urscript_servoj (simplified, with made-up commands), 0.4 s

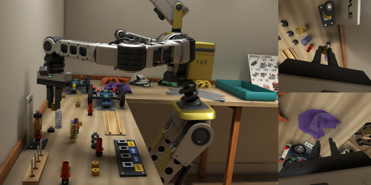R joints 119 103 -107 114 -92 102 -43, 291 -480 151, 0 0 -100, -81 59 0, 29. L joints 84 50 -83 83 -94 92 -81, 510 303 109, 0 1 -100, 92 -40 0, 19. Torso joints 373. Base. Camera 291 1311 384, -8 -98 -21, -100 6 7
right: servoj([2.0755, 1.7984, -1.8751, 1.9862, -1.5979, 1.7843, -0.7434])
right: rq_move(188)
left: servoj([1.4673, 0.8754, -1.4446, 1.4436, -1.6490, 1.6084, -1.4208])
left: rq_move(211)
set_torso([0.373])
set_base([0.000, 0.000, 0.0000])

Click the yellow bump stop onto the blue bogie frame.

right: servoj([2.0779, 1.7974, -1.8709, 1.9852, -1.5953, 1.7904, -0.7434])
left: servoj([1.4830, 0.7924, -1.4662, 1.7099, -1.6274, 1.6251, -0.9403])
left: rq_move(254)
set_torso([0.371])
set_base([0.000, 0.000, 0.0001])
